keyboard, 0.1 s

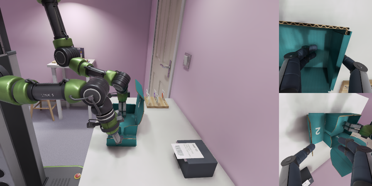R -55 388 522, 21 72 67, -25 -62 75, 60, tips 0 -36 145, 12 41 147, -12 41 147. L -65 463 788, 5 100 6, -5 -5 100, 47, tips 0 33 146, 12 -29 146, -12 -32 147. Base. Camera 1304, 3 39 92, 100 -7 0

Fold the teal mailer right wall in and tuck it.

R> d1 f11 s5 i1 x6 L> w1 z16
